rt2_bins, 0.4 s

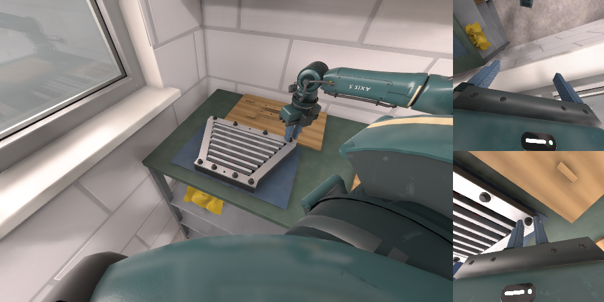R 336 -489 63, 0 -1 -100, -27 -96 1, 20. L 398 213 312, 0 0 -100, 0 100 0, 110. Base. Head -35 47. Camera 95 -46 472, 56 -39 -73, -57 -82 0

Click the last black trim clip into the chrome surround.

0 127 130 153 128 128 128 115 128 128 128 128 128 128 0 128 128 128 128 128
